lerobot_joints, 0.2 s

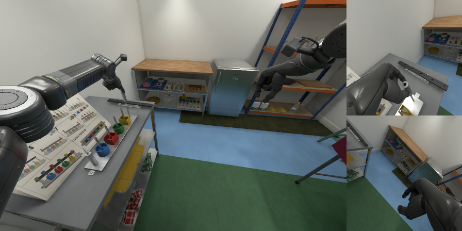R joints 141 71 -104 103 -89 82 -148, 474 -371 323, 0 0 -100, 100 0 0, 12, tips 14 28 125, 15 66 126, 6 43 74, -10 41 66, -22 39 60. L joints 110 16 -110 36 84 -57 74, 785 228 220, 26 -27 -93, -74 -67 -2, 6, tips 15 -32 124, 16 -62 125, 7 -45 63, -10 -42 56, -22 -42 51. Torso joints 229. Base. Head -6 33. Camera 134 -10 528, 78 -8 -62, -10 -100 1
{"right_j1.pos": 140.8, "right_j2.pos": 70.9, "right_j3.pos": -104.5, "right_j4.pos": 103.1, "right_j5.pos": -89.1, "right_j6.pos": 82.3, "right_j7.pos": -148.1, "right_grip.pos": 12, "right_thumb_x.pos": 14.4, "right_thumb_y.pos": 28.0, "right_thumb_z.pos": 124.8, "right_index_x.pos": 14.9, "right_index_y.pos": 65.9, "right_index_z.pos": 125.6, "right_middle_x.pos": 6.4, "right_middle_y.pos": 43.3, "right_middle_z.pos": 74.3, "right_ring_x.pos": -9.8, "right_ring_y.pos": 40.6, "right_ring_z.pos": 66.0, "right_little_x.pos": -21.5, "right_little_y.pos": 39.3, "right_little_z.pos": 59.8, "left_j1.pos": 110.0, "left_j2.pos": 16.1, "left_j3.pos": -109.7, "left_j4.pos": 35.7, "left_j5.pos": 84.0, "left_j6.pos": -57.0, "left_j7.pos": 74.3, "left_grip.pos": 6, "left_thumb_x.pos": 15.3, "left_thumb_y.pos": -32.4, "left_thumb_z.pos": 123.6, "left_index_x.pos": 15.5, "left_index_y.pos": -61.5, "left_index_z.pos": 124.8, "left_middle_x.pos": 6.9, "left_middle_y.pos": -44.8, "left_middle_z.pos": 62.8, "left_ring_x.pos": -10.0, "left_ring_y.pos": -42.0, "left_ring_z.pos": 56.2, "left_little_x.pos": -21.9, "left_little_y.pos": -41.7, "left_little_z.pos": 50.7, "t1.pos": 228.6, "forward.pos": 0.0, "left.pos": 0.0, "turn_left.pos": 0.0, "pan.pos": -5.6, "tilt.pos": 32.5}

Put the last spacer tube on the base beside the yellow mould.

{"right_j1.pos": 140.8, "right_j2.pos": 70.9, "right_j3.pos": -104.5, "right_j4.pos": 103.1, "right_j5.pos": -89.1, "right_j6.pos": 82.3, "right_j7.pos": -148.1, "right_grip.pos": 12, "right_thumb_x.pos": 14.5, "right_thumb_y.pos": 27.9, "right_thumb_z.pos": 124.8, "right_index_x.pos": 14.8, "right_index_y.pos": 65.7, "right_index_z.pos": 125.6, "right_middle_x.pos": 6.3, "right_middle_y.pos": 43.3, "right_middle_z.pos": 74.1, "right_ring_x.pos": -9.9, "right_ring_y.pos": 40.6, "right_ring_z.pos": 66.0, "right_little_x.pos": -21.0, "right_little_y.pos": 39.1, "right_little_z.pos": 59.1, "left_j1.pos": 109.4, "left_j2.pos": 16.4, "left_j3.pos": -109.8, "left_j4.pos": 36.4, "left_j5.pos": 83.4, "left_j6.pos": -56.5, "left_j7.pos": 75.1, "left_grip.pos": 0, "left_thumb_x.pos": 15.9, "left_thumb_y.pos": -39.5, "left_thumb_z.pos": 121.6, "left_index_x.pos": 16.6, "left_index_y.pos": -54.5, "left_index_z.pos": 122.7, "left_middle_x.pos": 6.9, "left_middle_y.pos": -44.8, "left_middle_z.pos": 62.7, "left_ring_x.pos": -10.5, "left_ring_y.pos": -41.5, "left_ring_z.pos": 56.8, "left_little_x.pos": -21.5, "left_little_y.pos": -41.7, "left_little_z.pos": 50.6, "t1.pos": 228.6, "forward.pos": 0.0, "left.pos": 0.0, "turn_left.pos": 0.0, "pan.pos": -5.6, "tilt.pos": 32.5}
